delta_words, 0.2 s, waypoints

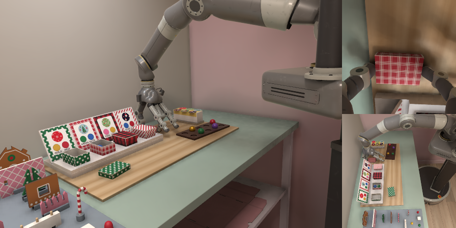R -109 339 1177, 0 100 0, 76 0 -65, 79, tips 0 -53 176, 30 124 157, 0 49 178, -30 123 158. Base. Camera 371, -1 24 97, 100 5 0

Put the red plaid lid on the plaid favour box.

R right 0 close 16t500504499i500493506m500492499r500495504
